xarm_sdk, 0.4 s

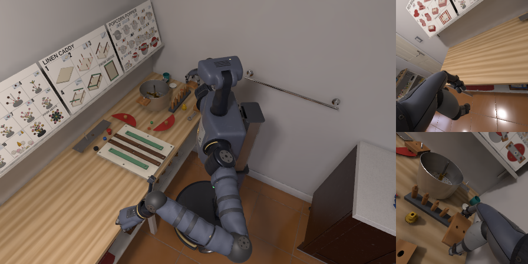R 95 -635 996, 0 0 -100, 85 -53 0, 79, tips 15 -2 126, 23 93 127, 6 91 125, -10 42 56, -22 41 51. L 430 399 1124, 0 0 -100, -100 0 0, 33, tips 14 -23 124, 23 -70 125, 6 -71 125, -10 -40 66, -22 -39 60. Base. Camera 274 784 2090, -12 -65 -75, -99 10 7
right.set_servo_cartesian([94.8, -635.4, 996.0, 179.9, 0.0, 58.3])
right.set_gripper_position(701)
right.move_thumb(15.0, -1.8, 125.6)
right.move_index(23.2, 93.1, 127.5)
right.move_middle(6.2, 91.5, 125.2)
right.move_ring(-10.0, 42.3, 55.9)
right.move_little(-21.7, 41.2, 50.7)
left.set_servo_cartesian([430.4, 398.9, 1123.7, 179.8, 0.2, -90.0])
left.set_gripper_position(288)
left.move_thumb(14.5, -22.8, 124.0)
left.move_index(23.4, -69.8, 125.2)
left.move_middle(6.3, -70.8, 125.2)
left.move_ring(-9.8, -40.0, 65.9)
left.move_little(-21.6, -38.7, 59.5)
base.move(0.0, 0.0, 0.0)

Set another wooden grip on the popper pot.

right.set_servo_cartesian([175.1, -671.2, 1040.2, 179.8, 0.0, 58.4])
right.set_gripper_position(570)
right.move_thumb(14.0, 23.3, 126.7)
right.move_index(23.1, 87.1, 128.3)
right.move_middle(6.4, 70.1, 122.1)
right.move_ring(-10.4, 41.8, 56.4)
right.move_little(-21.0, 40.3, 51.4)
left.set_servo_cartesian([430.5, 399.0, 1123.3, 179.8, 0.2, -90.0])
left.set_gripper_position(289)
left.move_thumb(14.5, -22.2, 124.0)
left.move_index(23.4, -69.9, 125.2)
left.move_ring(-9.8, -39.9, 65.8)
left.move_little(-21.4, -38.7, 59.6)
